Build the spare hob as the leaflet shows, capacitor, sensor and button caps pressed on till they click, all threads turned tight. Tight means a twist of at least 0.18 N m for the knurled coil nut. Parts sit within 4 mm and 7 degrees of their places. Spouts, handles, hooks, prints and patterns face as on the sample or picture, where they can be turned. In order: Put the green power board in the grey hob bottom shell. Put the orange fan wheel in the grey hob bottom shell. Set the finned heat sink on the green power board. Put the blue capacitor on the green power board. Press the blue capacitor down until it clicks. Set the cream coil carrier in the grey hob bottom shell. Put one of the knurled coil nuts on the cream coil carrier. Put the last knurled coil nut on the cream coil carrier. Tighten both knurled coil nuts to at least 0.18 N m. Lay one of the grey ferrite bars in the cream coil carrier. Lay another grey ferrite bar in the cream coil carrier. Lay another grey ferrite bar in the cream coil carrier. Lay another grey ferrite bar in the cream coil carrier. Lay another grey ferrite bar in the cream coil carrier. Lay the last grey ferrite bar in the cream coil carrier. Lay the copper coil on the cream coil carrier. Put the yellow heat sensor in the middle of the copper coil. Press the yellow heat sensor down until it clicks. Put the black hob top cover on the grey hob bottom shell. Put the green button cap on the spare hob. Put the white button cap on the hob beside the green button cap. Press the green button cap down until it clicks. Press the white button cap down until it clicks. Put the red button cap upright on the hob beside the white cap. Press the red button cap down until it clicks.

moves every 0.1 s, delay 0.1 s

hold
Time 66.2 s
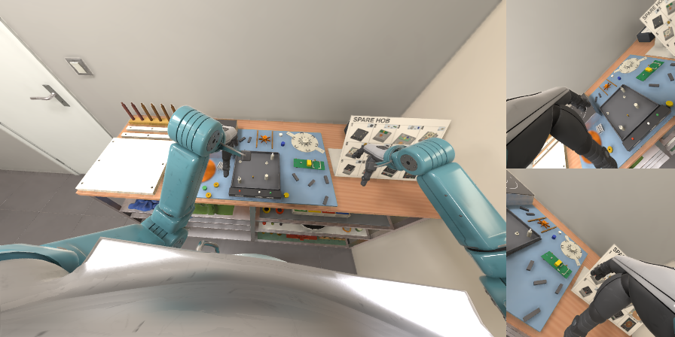C555 R591623335500600500513500599096t515488623i521606624m504606625e611589243 L481601330500600500487500401096t515512623i521394624m504394625e443607274

Le505501498
Le512503494
Le515504493
hold
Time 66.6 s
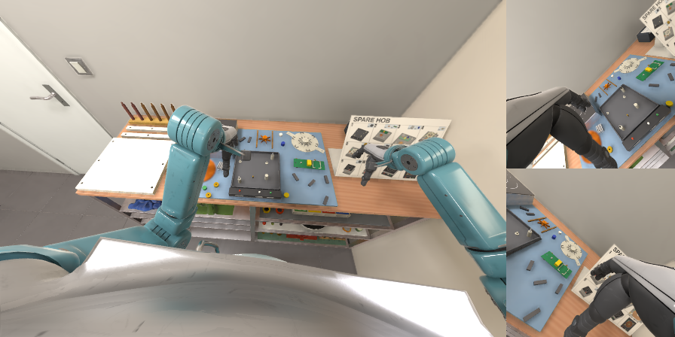C555 R591622335500600500513500599096t515488623i521606624m504606625e612589243 L481601330500600500487500401096t515512623i521394624m504394625e446607273

hold
hold
hold
hold
R497506503t500502501i500498501m500498500 L499506505500501500500t500498501i500502501m500502500e493501501
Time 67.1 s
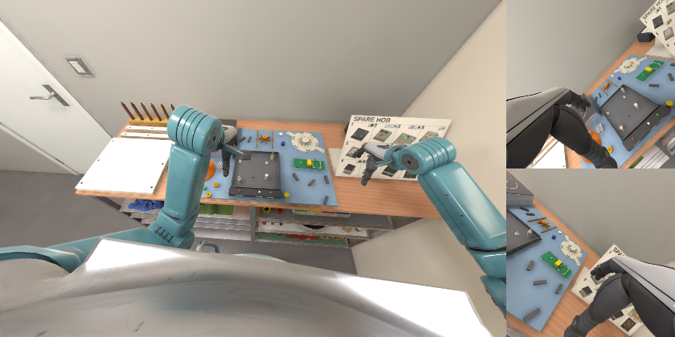C555 R591622335500600500514500599096t515488623i521606624m504606625e612589243 L481600330500600500487500401096t515512623i521394624m504394625e448608272

R492512507t500507501i500493501m500492500 L496513511500503500500t500493501i500507501m500508500e481501503
R483517515t500509501i500490501m500494500 L491523522500505500500t500489501i500511501m500512500e465499507
R475521522t500516503i500489502m500493500 L488529532500507500500t500488500i500513500m500512500e453494513
R472529525t500502500i500499500m500498500 L484526541500508500500t500488500i500511500m500512500e457489517
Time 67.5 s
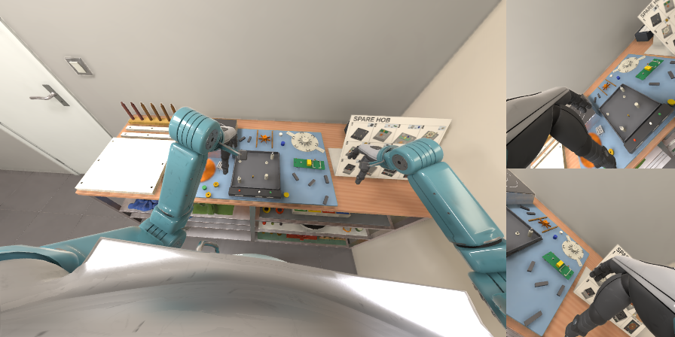C555 R588626338500600500513500599090t515494624i521598626m504600625e608591246 L479605335500600500483500402089t515505624i521402626m504401625e440608274

R475536523t500502500i500499500m500495500 L483522546500508499500t500495500i500502500m500502500e472488517
R481541517t501517500i500489500m500494500 L485526543500509499500t500483500i500510500m500507499
R487541511t500498499i500501499m500498500 L487535537501509499500t500497500i500502500m500502500
R492532506t500508500i500496500m500496500 L489543529501509499500t500497500i500504500m500505500
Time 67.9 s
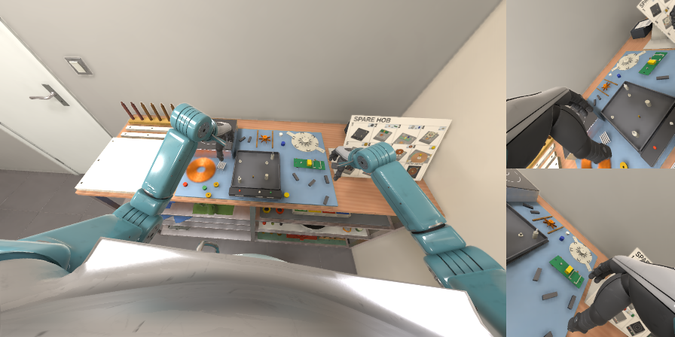C555 R578641347500600500513500599076t515502625i521593626m504595625e597597254 L473617352500600499471499404068t515494624i521411626m504410625e427603280

R496522504t499491499i500505499m500501500 L491548524501509500500t500487499i500509500m500506500
R498511502 L493550519501508500500t500501500i500501500m500503500
L495547515501508500500
L496537510501506500500
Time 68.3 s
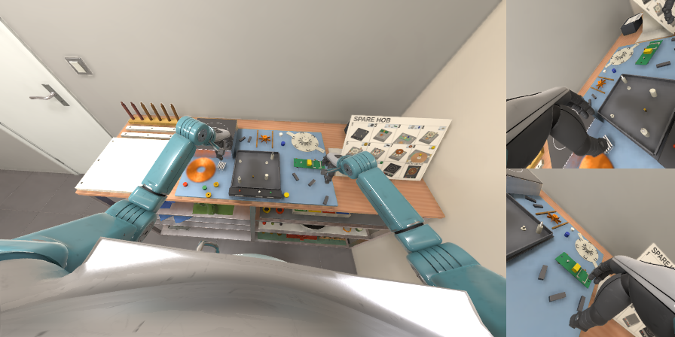C555 R575651350500600500513500599076t515502625i521593625m504594625e592599255 L469636363500600499459499409049t515483624i521420626m504417625e424602281

Ri500501500 L498524507501504500500
L500512503
L500504501
hold
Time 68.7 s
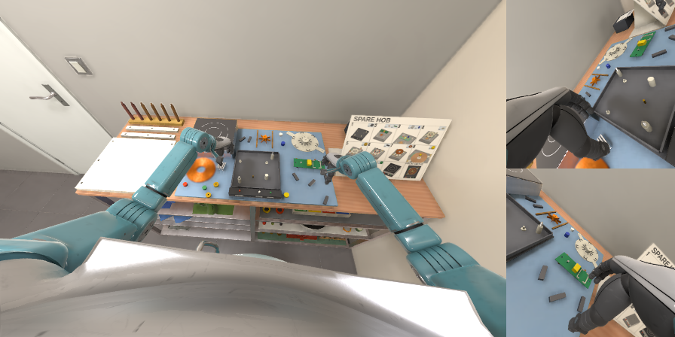C555 R575651350500600500513500599080t515500625i521594625m504595625e592599255 L468647367500600500453500412059t515490624i521416626m504416625e425602281

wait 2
L500499500
Re502502500 Le500503501
hold
Re502505500 Le499506501
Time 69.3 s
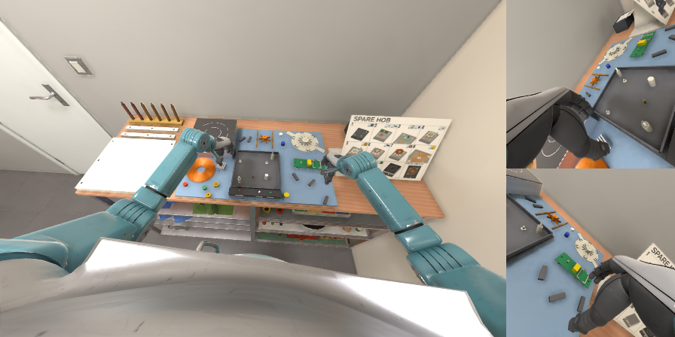C555 R575651349500600500513500599080t515500625i521594625m504595625e593599255 L468647367500600500453500412059t515490624i521416626m504416625e424602281

Re502506501 Le499507502
R500499500e503508501 Le499509502
Re503508501 Le498509502
Re503509501 Le498510503
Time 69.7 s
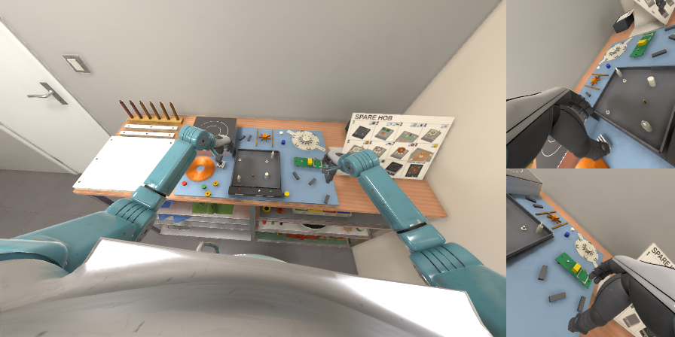C555 R575647349500600500513500599080t515500625i521594625m504595625e593598255 L468644366500600500453500412059t515490624i521416626m504416625e424602281

Re503510501 Le498510503
Re504511502 L500499500e498512503
Re504512502 Le498513504
Re504513503 Le499514504
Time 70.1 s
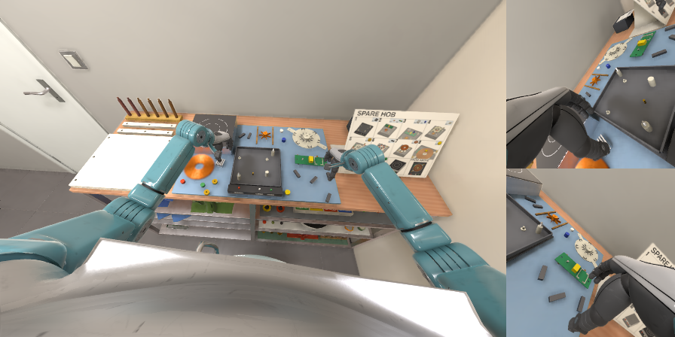C555 R575642349500600500514500599080t515500625i521594625m504595625e595598255 L468638366500600500453500412059t515490624i521416626m504416625e423601282

Re504513503 Le499514505
Re504514504 Le498515506
Re504515504 Le498516506
Re505516505 Le499517507
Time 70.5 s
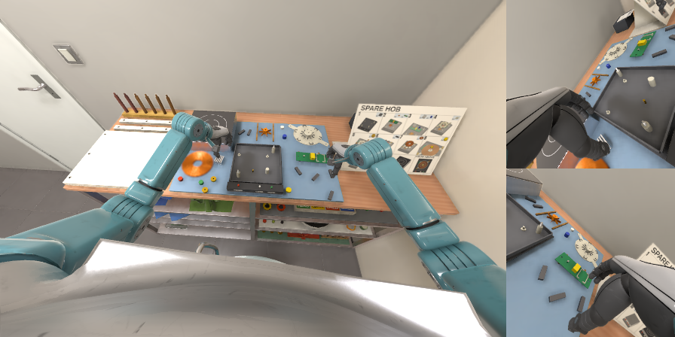C555 R575635348500600500513500599080t515500625i521594625m504595625e596596256 L468631365500600501453500412059t515490624i521416626m504416625e422600283

Re505516505 Le499517508
Re504516506 Le499517508
Re504516506 Le499516508
Re504516507 Le500516509
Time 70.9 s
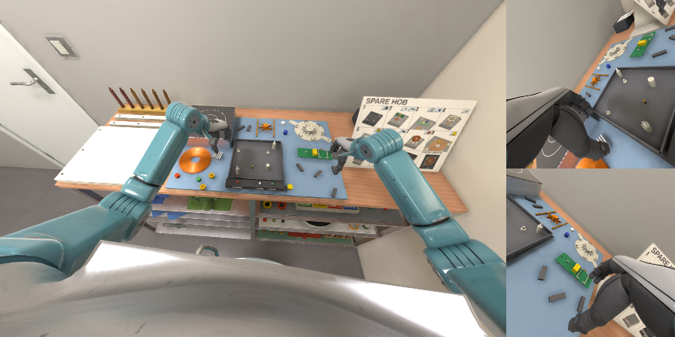C555 R575626347500600500514500599080t515500625i521594625m504595625e598594257 L468622364500600500453500412059t515490624i521416626m504416625e422599285

Re504516507 Le500516509
R500499500e503516508 Le500516510
Re503516508 L500499500e500516510
Re503516509 Le500516511
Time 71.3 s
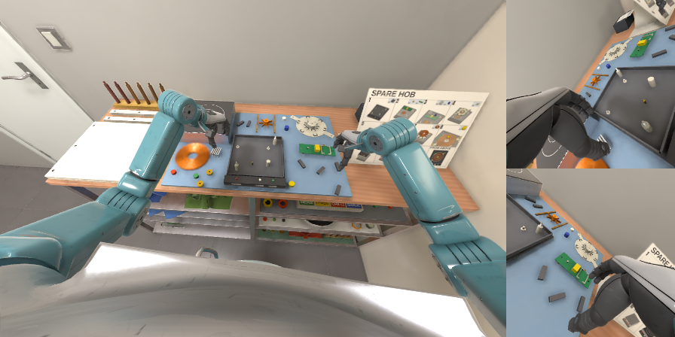C555 R575617345500600500514500599080t515500625i521594625m504595625e600592258 L467613363500600501453500412059t515490624i521416626m504416625e421597287

Re503516510 Le501515511
Re503515510 Le501515511
Re503515510 Le501514512
Re503515511 Le502515512
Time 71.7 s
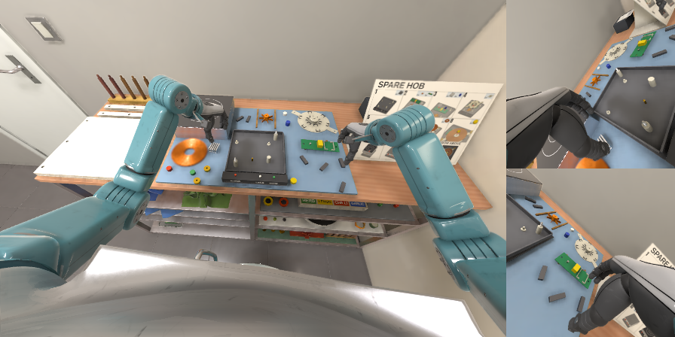C555 R574608343500600500513500599080t515500625i521594625m504595625e601590260 L467604361500600500453500412059t515490624i521416626m504416625e421594290

Re503515511 Le502515513
Re502515512 Le502514513
Re502515512 Le502513513
Re502514512 Le503513513
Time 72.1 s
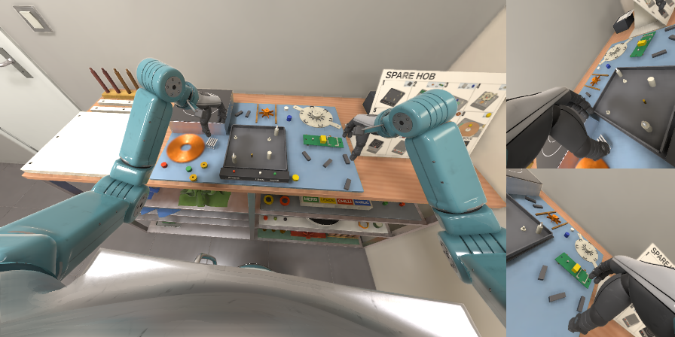C555 R574598341500600500514500599080t515500625i521594625m504595625e602587262 L467595358500600501453500412059t515490624i521416626m504416625e421591292

Re502513513 Le503513513
Re501513513 Le503512514
Re501513513 Le503512514
Re501513514 L500500500e503511514
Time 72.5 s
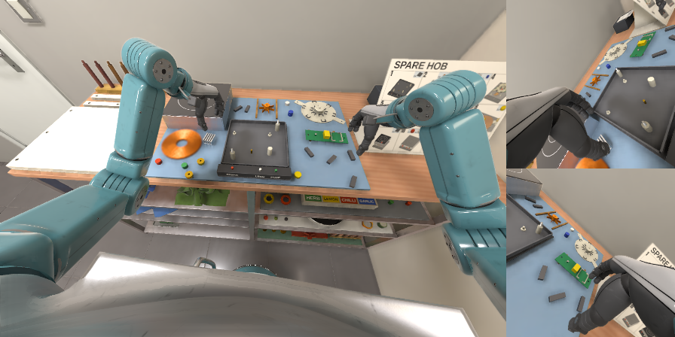C555 R574590338500600500514500599080t515500625i521594625m504595625e602584264 L466586356500600500453500412059t515490624i521416626m504416625e422588295

Re501513514 Le503511514
Re501512514 Le504511515
Re501512515 Le504511515
R500501501e500512516 Le502509516
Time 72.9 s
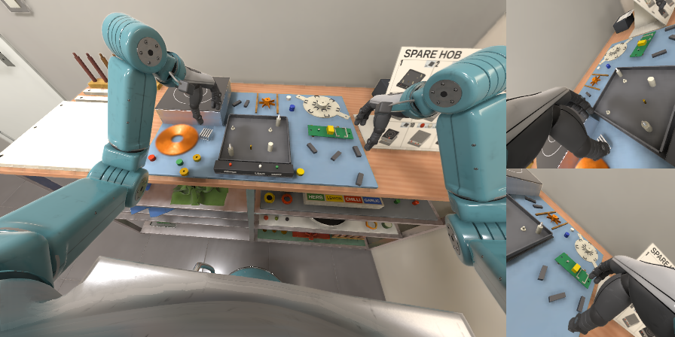C555 R573581335500600500513500599080t515500625i521594625m504595625e602581267 L466577353500600501453500412059t515490624i521416626m504416625e423584298

Re500511515 Le498506515
Re501508512 L500501500e493503513
Re503505510 Le489500510
Re506502507 Le489499509
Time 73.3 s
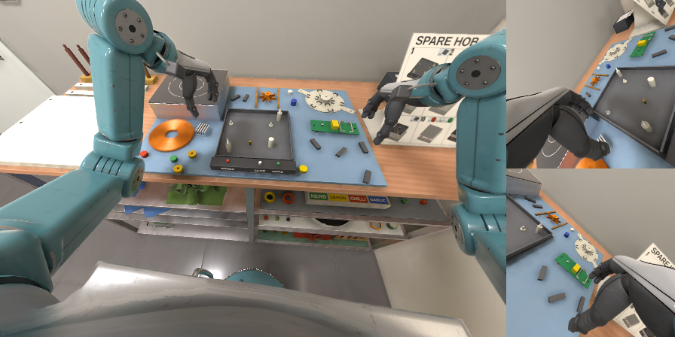C555 R573572332500600500514500599080t515500625i521594625m504595625e602577270 L465568349500600500453500412059t515490624i521416626m504416625e422578301

Re509499505 Le491499508
Re509498504 Le493500507
R500501500e507498503 L500501500e494500506
Re506499502 Le495500505
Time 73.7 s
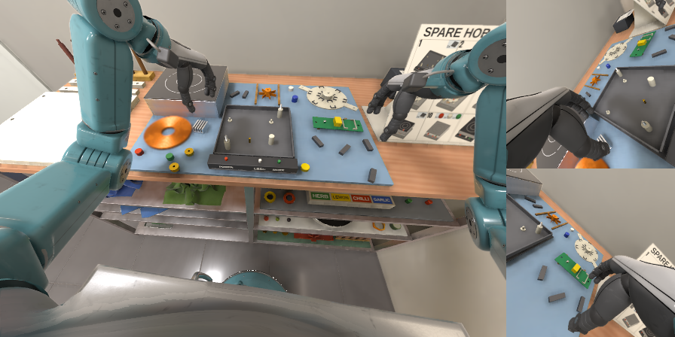C555 R573567330500600500513500599080t515500625i521594625m504595625e605571270 L465564347500600500453500412059t515490624i521416626m504416625e418573303

hold
Re503500501 L500501501e497500503
R500501500 Le497500502
hold
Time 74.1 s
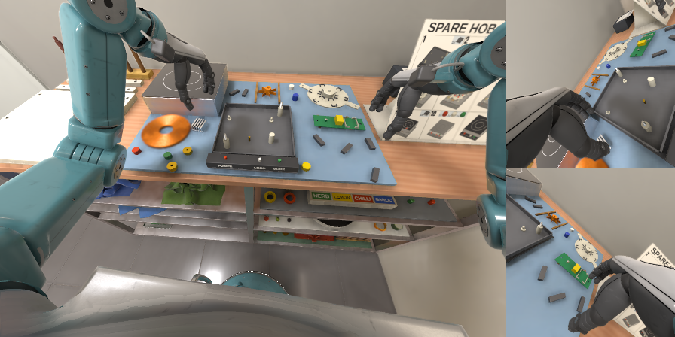C555 R572565329500600500514500599080t515500625i521594625m504595625e606569270 L465561346500600500453500412059t515490624i521416626m504416625e416570303

L500500500
hold
hold
hold
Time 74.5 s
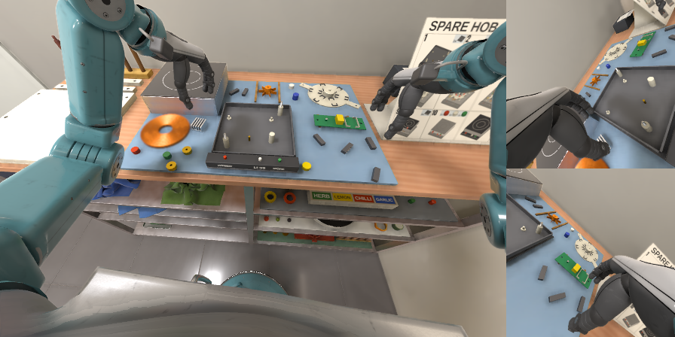C555 R572565329500600500513500599080t515500625i521594625m504595625e607568270 L465561346500600500453500412059t515490624i521416626m504416625e416570304

hold
Lt500503500i500496500m500498500
Lt500510501i501489501m500492501
Lt500517500i502483500m501485501
Lt500518498i502484498m502481500
Lt500512498i502490498m502485499
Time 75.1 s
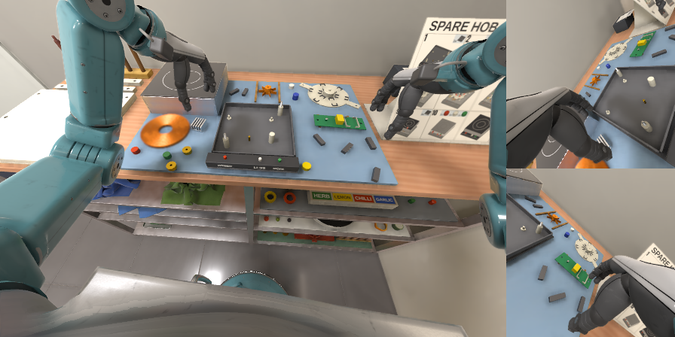C555 R572565329500600500513500599080t515500625i521594625m504595625e607568270 L465561346500600500453500412078t515500625i522404626m504408626e416570303

hold
hold
hold
hold
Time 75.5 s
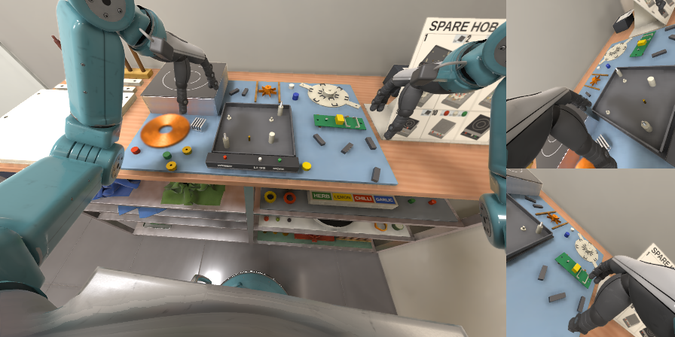C555 R572565329500600500513500599080t515500625i521594625m504595625e607568270 L465561346500600500453500412096t515512623i524394624m506394625e416570303

Rt501498500i500502500
Rt501494499i501506500m501504500
Rt500491499i502509499m501508500
Rt500490499i502509499m502510500
Rt500493499m502508500
hold
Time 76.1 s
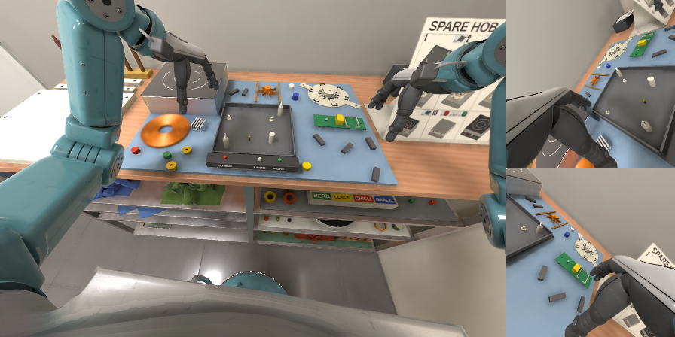C555 R572565329500600500513500599096t515489623i523605624m506603625e607568270 L465561346500600500453500412096t515512623i524394624m506394625e416570303

hold
Rm500501500
B501500500
B510502503
B525506507
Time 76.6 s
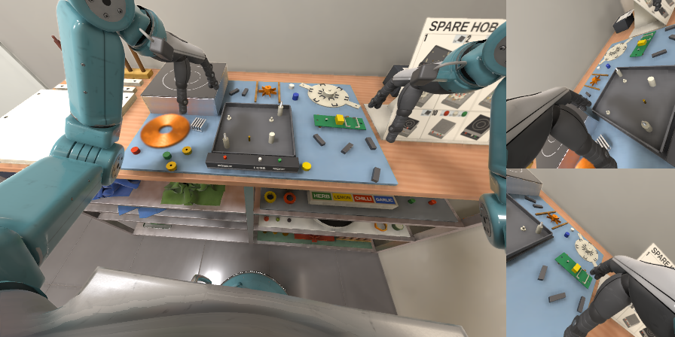C555 R572565329500600500513500599096t515488623i523606624m507606625e607568270 L465561346500600500453500412096t515512623i524394624m506394625e416570303

B540509511
B549510514
B549510514
B543509512
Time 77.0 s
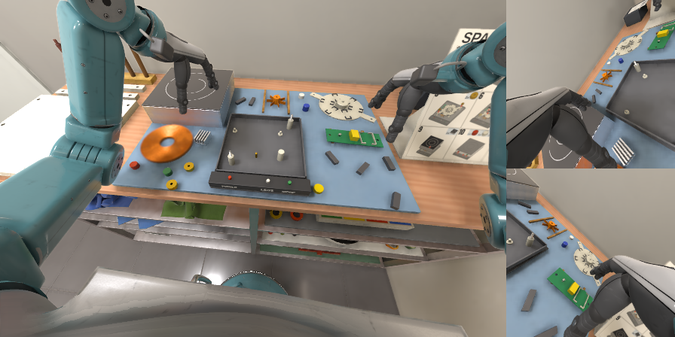C555 R572565329500600500514500599096t515488623i523606624m507606625e607568266 L465561346500600500453500412096t515512623i524394624m506394625e416570301

B530507509
B514504504
hold
hold
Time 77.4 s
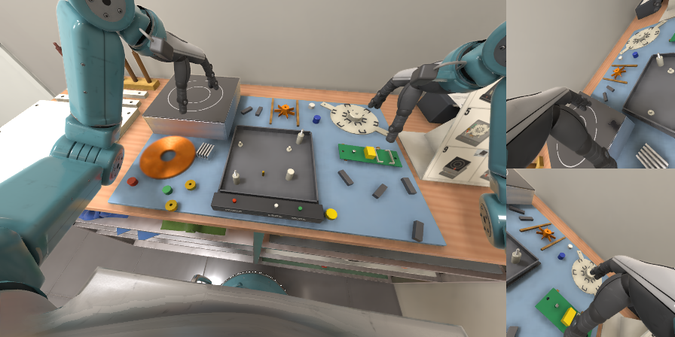C555 R572565329500600500513500599096t515488623i523606624m507606625e607568270 L465561346500600500453500412096t515512623i524394624m506394625e416570303

hold
hold
hold
hold
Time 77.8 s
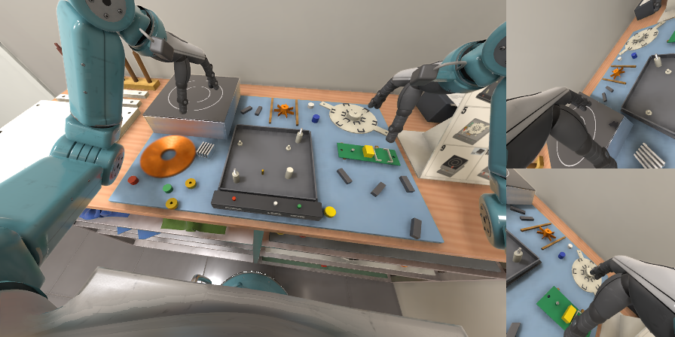C555 R572565329500600500513500599096t515488623i523606624m507606625e607568270 L465561346500600500453500412096t515512623i524394624m506394625e416570303

R500501500500503500500t500504501i501496501m500495500
R501503500500506500500t500509501i501490501m500490500e504497498
R501505499501511500500t500511501i500488501m500488500e508492496
R502506499501515500500t500513500i500488500m500488500e511487496
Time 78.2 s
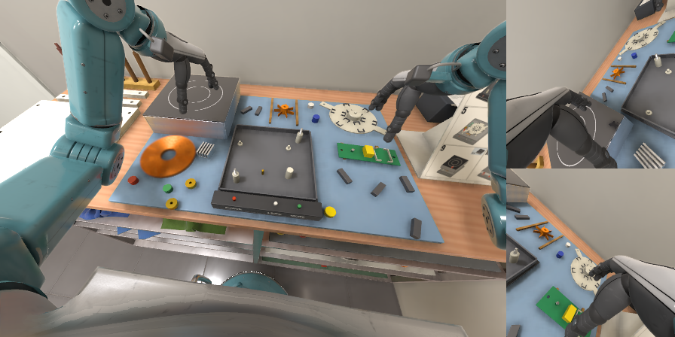C555 R573566329500600500520500598090t515494624i524598626m507600625e607568270 L465561346500600500453500412096t515512623i524394624m506394625e416570303

R502507499501518500500t500512500i500489500m500488500e511483497
R503507500501519499500t500512500i500489500m500488500e511479498
R503506499502519499500t500514500i500488500m500488500e511475499
R504506499502519499500t500513500i500489500m500488500e510472500
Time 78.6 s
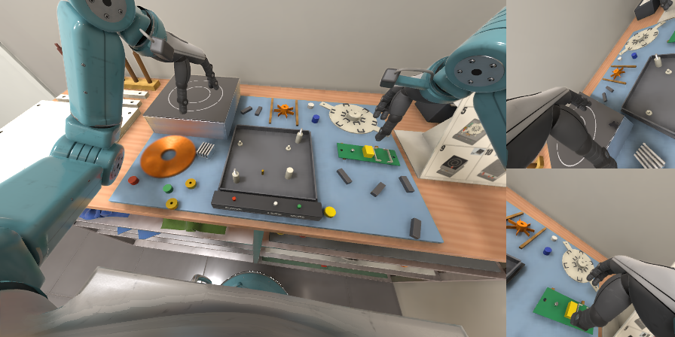C555 R574569329502600502545498589061t515509624i524584626m507585626e612561269 L465561346500600500453500412096t515512623i524394624m506394625e416570303

R505505499501519500500t500511500i500488500m500488500e508470501
R505504499501519500500t500509500i500493500m500493500e505468502
R504504499501518499500t500502500i500494500m500494500e502468504
R503505499501518499500t500502500i500496500m500496500e498469506
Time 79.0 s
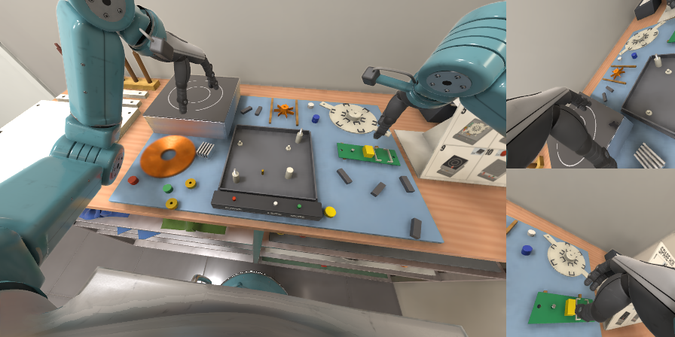C555 R576571328503600503567495574035t515522624i524572626m506572626e615548269 L465561346500600500453500412096t515512623i524394624m506394625e416570303

R502507499501519499500t500503499i500497499m500497499e496470507
R502507500501519499500t501519495i499490497m500491496e493471508
R501507500500519499500t500501500i500499500m500499500e491475509
R501507500500519499500t501511498i499494499m500494499e488477510
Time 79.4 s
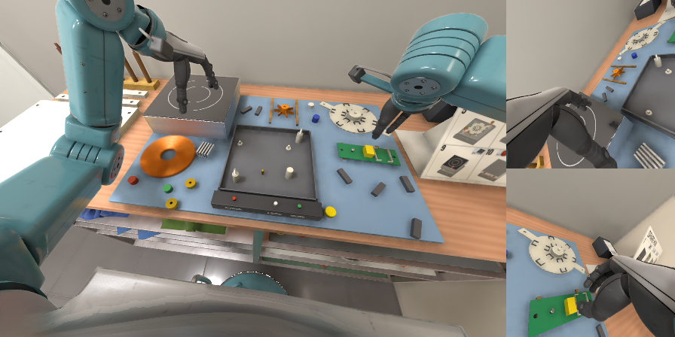C555 R577573328506600504585493552019t516531622i523565624m506565623e613535272 L465561346500600500453500412096t515512623i524394624m506394625e416570303

R501508500500519499500t499492502i501505501m500504502e486480511
R501508500501519499500e488483509
R501508500501519499500i501505501e486486510
R501507500500519499500t500497501e485486510
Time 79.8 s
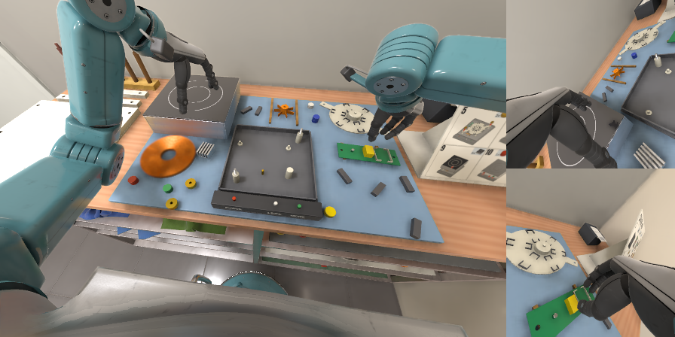C555 R577577328508600502596492527026t515527624i524568625m507568625e608527276 L465561346500600500453500412096t515512623i524394624m506394625e416570303

R501507500500518498500e484491511
R501508500500518498500e485493510
R501508500500518499500e485495510
R501507500500517499500e486496509
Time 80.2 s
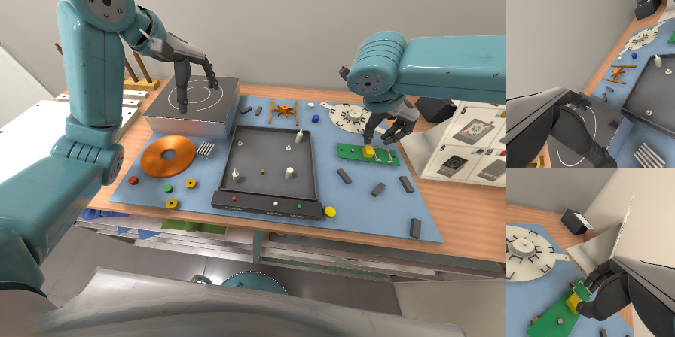C555 R578580328511599500599489499029t515525625i524569625m507569625e602523281 L465561346500600500453500412096t515512623i524394624m506394625e416570303

R500506500500513499500e489498507
R500504500500509499500e493498504
hold
hold
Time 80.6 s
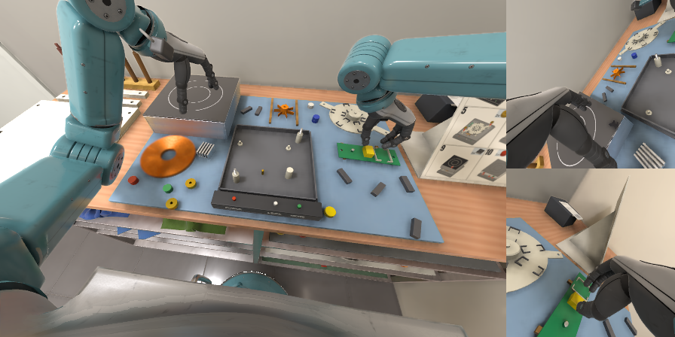C555 R578582328512599498598488482029t515525625i524569625m507569625e597521284 L465561346500600500453500412096t515512623i524394624m506394625e416570303

hold
hold
R500508499e498499501
R499515499e496498502
R499516499e494497503
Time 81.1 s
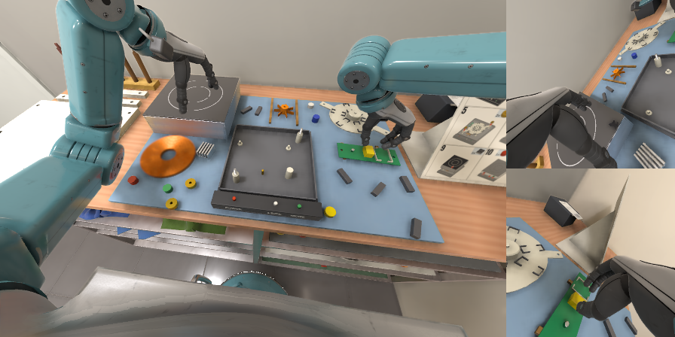C555 R578583328512599498598488482029t515525625i524569625m507569625e597521284 L465561346500600500453500412096t515512623i524394624m506394625e416570303

R499513500t500504500i500498500m500497500e496499502
R500508500t500506500i500496500m500495500e497498501
Rt500506500i500495500e497497501
R500501500t500505500i500495500m500495500
